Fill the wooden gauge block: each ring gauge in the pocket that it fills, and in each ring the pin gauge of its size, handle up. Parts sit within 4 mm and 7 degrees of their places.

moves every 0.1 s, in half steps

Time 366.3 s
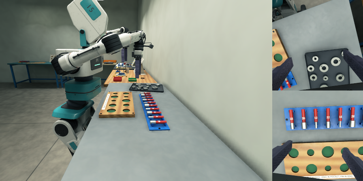C516 R504546488500600500490500401128e471495423 L472528576500600500510500599128e409473615

hold
B497500496
B491500485
B481500471
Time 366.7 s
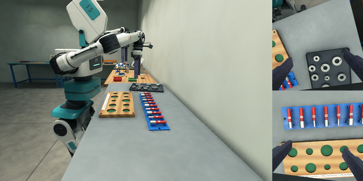C516 R502546486500600500487500401128e468495422 L472528574500600500513500599128e410473615

L499498498 B472501457
R496498498 B464502445
L499500498 B459503437
R499500498 B455503431
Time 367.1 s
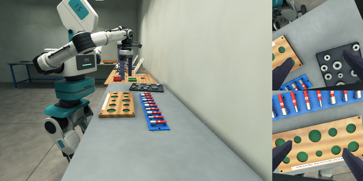C516 R482546470500600500470500405128e441495413 L468528562500600500530500595128e414473614

B454503428
B455503429
B457503433
B461502439
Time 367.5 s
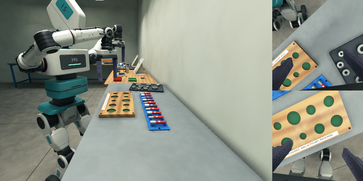C516 R454546456500600500450500413128e402495409 L461528549500600500550500587128e419473611

B467502449
B475501461
B484500475
R504500502 L503500500 B494500488
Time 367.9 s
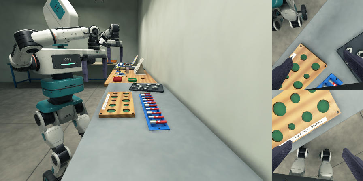C516 R440546452500600500442500419128e380495411 L456528544500600500559500581128e421473609

L501500502 B500500490
B501500477
B500500459
R498500497 L498498497 B500500445
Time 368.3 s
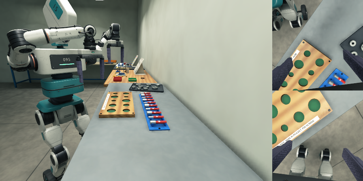C516 R435546444500600500435500424128e373495410 L458528535500600500565500576128e428473604

R498500497 L499500496 B500500437
B499500436
B499500441
B500500451
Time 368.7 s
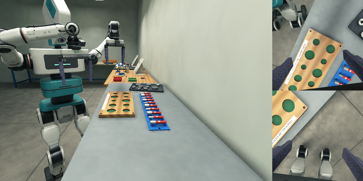C516 R420546430500600500422500438128e352495407 L460528514500600500578500562128e443473588

L501500502 B500500466
B500500484
R502500503 L501500504
hold
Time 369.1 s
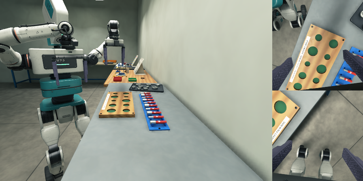C516 R416546427500600500419500441128e345495407 L460528509500600500581500559128e448473582

hold
hold
R480496490 L508510514500498500500
R459492478 L519524533500496500500
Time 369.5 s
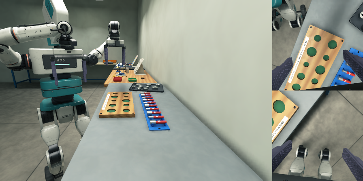C516 R415546426500600500419500441128e344495407 L461529510500600500581500559128e448474583

R437488464 L532538554500488500500
R421486456 L539546568500480500500e502564553
R416484452e412488475 L544554574500476500500e487560557
R416484452e409480484 L545556576502474499460e473548552
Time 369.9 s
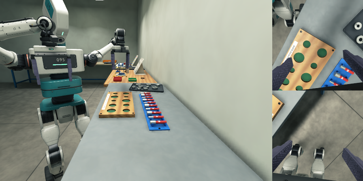C516 R397542416501600500419501441128e328494400 L470540526499600499571501571128e448488595

R416484452e413490486 L544556577502472499460e460532544
R418486456e420502489 L545556579503472498460e451516538
R434488464e436496497 L546558578503472498460e452508530
R455492476e454486504 L546560578502472499460e458504523
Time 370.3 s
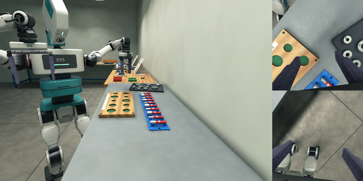C516 R381540407501600500419501441128e310493398 L480553542499600499555501584088e439493604

R479494488e476488505 L546562578502474499460
R495498496 L544564574502474499464
L543566573502472499500
L541566569503472498500
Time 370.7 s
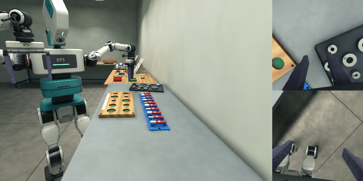C516 R380539406500600500419500441128e307491399 L488566556499600499539501592046e433495607

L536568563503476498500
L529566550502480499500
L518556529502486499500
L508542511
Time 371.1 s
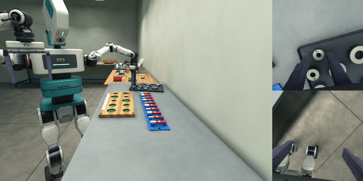C516 R380539406500600500419500441128e307491399 L494580566499600500525500597046e434496607

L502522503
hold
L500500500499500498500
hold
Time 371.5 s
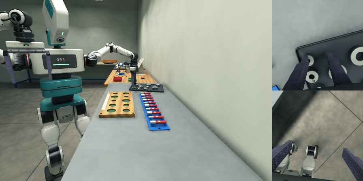C516 R380539406500600500419500441128e307491399 L495583567500600500524500597046e434496607

hold
L499496498501492502500
L500492497501484504500
L501492492501476504500
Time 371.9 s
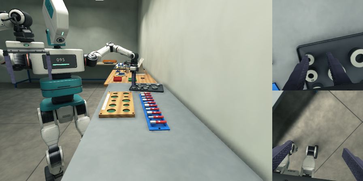C516 R380539406500600500419500441128e307491399 L494582566499600500519500598046e435496607

L500494490502468506500
L501498487500464507500
L502498486499464508500
L501500487499464508500
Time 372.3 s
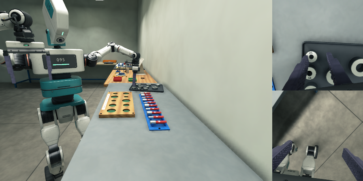C516 R380539406500600500419500441128e307491399 L495581564494600500493500600046e439495605

L501500487499464506500
L499500486499464506500
L501500484497466507500
L502500486497468507500
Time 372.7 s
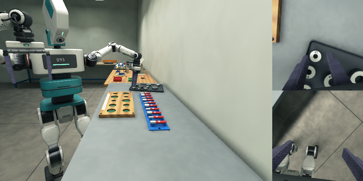C516 R380539406500600500419500441128e307491399 L495581560488599496464500593046e442495603

L502500489496470505500
L500502493496472505500
L500506497498476504500
L499510498498480504500
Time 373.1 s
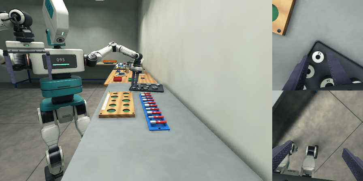C516 R380539406500600500419500441128e307491399 L495582559486599491446500584046e443495603

L500510500500484503500
L500506500
hold
hold
hold
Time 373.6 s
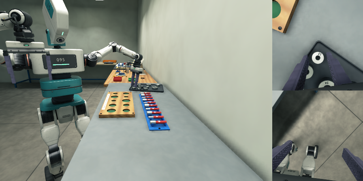C516 R380539406500600500419500441128e307491399 L495583559486599491441499581046e443495603

L500510500
L500522500499500498500
L500524500
L501520502
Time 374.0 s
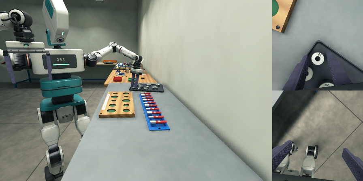C516 R380539406500600500419500441128e307491399 L495586559486599490441500581046e443496603

hold
L500504500
hold
L500500500500500500478
hold
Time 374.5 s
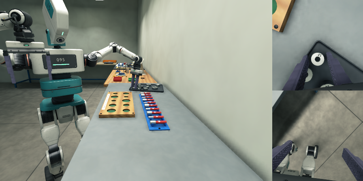C516 R380539406500600500419500441128e307491399 L495588559486599490441500581046e444496603

hold
hold
hold
hold
L500490500
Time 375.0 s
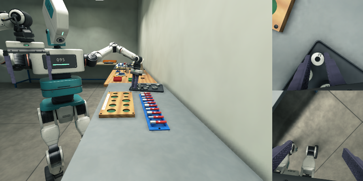C516 R380539406500600500419500441128e307491399 L495588559486599490441500581033e444496603

L500470500
L497462490
L493466473
L488478449
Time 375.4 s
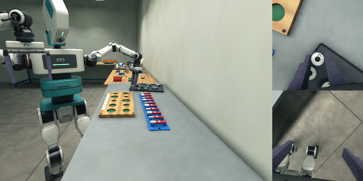C516 R380539406500600500419500441128e307491399 L494581556487599490441500581033e443495603

L485490422
L481498403e541522482
L479500396498500501500
L479500396
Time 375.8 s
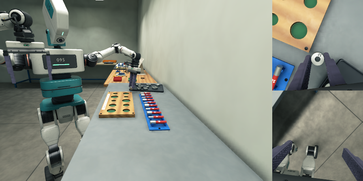C516 R380539406500600500419500441128e307491399 L490580537486599491441500581033e451499599

L479500399
L478500398
L479498396
L480500398
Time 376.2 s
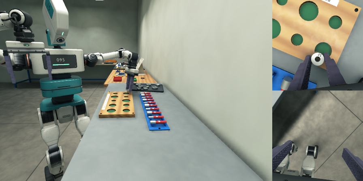C516 R380539406500600500419500441128e307491399 L485580512486599490441500581033e465510590

L481500403
L483500419
L488502442
L494502468
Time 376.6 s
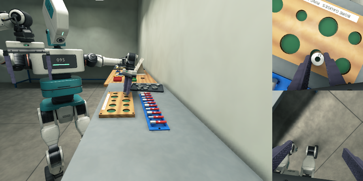C516 R380539406500600500419500441128e307491399 L482581496486599490441500581033e475531575

L498500487
hold
L500500500
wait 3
L501504502
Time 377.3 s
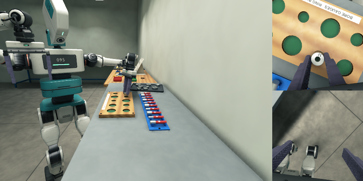C516 R380539406500600500419500441128e307491399 L482581496486598490441500581033e476532574

L501508502
L500510500
L500508500
L500508500
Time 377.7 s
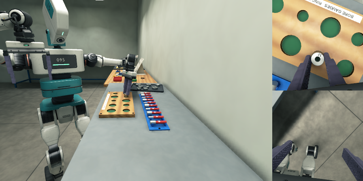C516 R380539406500600500419500441128e307491399 L482583496486598490441500581033e475532574

L500510500
L500510500
L498508501
L498508501
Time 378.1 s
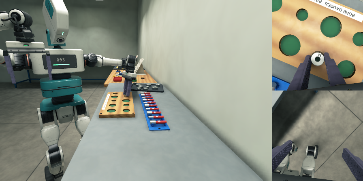C516 R380539406500600500419500441128e307491399 L482585496486599490441500581033e475532575

L500508500
hold
L500502500
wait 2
L500502500500500500510
hold
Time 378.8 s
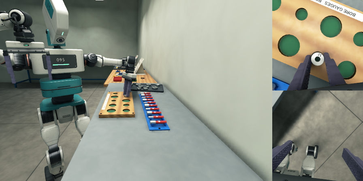C516 R380539406500600500419500441128e307491399 L482586496486599490441500581033e475532575

hold
hold
hold
hold
L501492502
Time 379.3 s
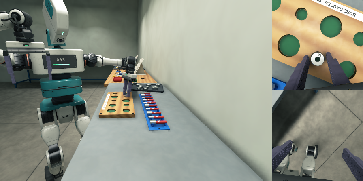C516 R380539406500600500419500441128e307491399 L482586496486599490441500581043e475532575

L502480506
L509472523502496499500
L521476549503488498500
L532486571503480498504
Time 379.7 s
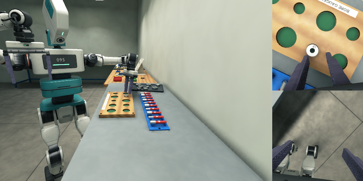C516 R380539406500600500419500441128e307491399 L485581503488599490436500577043e473526580

L537494585504472495500e450398564
L539498591505468494500
L539498591505466494500
L540500592506466495500
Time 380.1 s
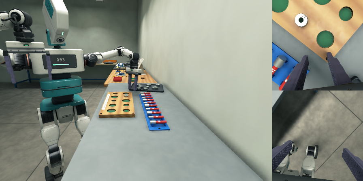C516 R380539406500600500419500441128e307491399 L493581520494599492422500562047e461506592

L540500592508468497500
L539500591508468497500
L537500592509466496500
L536502590509468496500
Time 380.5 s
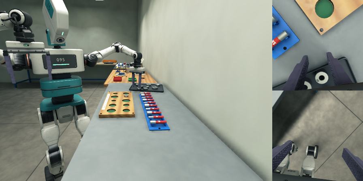C516 R380539406500600500419500441128e307491399 L502581543498600497407500538047e452496596

L535502586508470497500
L529506570506478498500
L520514548503488498500
L510514525
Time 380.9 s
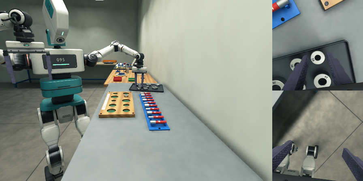C516 R380539406500600500419500441128e307491399 L507583556500600499403500524047e449494598

L503506510
L501500502503500500500
L500500500
hold
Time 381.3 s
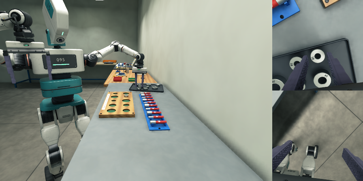C516 R380539406500600500419500441128e307491399 L508583557500600500403500524047e449494598

hold
L500512500
L500526500
L500528500
